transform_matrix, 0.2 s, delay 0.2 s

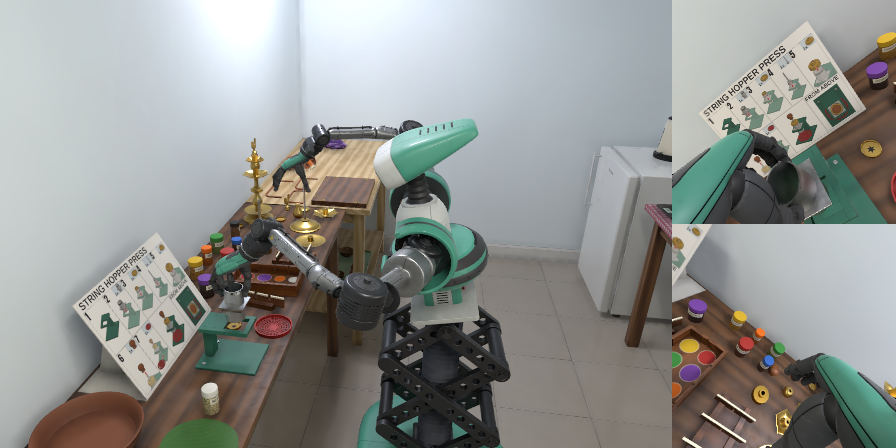R 516 -338 1066, 0 0 -100, 100 0 0, 96, tips 15 -12 123, 21 106 124, 4 106 125, -13 107 122, -28 104 102. L 541 264 998, 2 -2 -100, -100 1 -2, 44, tips 15 -16 125, 24 -75 125, 6 -75 125, -10 -43 56, -22 -42 51. Base. Camera 87 1462 1748, 14 -90 -41, -99 -15 0
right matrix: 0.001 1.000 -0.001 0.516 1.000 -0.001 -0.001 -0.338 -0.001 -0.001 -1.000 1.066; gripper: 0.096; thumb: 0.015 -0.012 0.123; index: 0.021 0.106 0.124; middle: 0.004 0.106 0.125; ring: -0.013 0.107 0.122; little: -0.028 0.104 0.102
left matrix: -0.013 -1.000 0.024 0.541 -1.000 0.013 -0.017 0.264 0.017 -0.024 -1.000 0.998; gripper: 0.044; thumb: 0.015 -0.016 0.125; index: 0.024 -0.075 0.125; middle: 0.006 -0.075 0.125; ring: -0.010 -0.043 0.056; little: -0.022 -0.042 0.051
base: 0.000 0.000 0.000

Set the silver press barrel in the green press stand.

right matrix: 0.001 1.000 0.000 0.515 1.000 -0.001 -0.001 -0.338 -0.001 0.000 -1.000 1.066
left matrix: -0.022 -0.999 0.023 0.542 -1.000 0.022 -0.017 0.263 0.017 -0.024 -1.000 0.978; gripper: 0.030; thumb: 0.017 -0.046 0.117; index: 0.022 -0.060 0.122; middle: 0.006 -0.060 0.121; ring: -0.011 -0.043 0.056; little: -0.021 -0.042 0.051
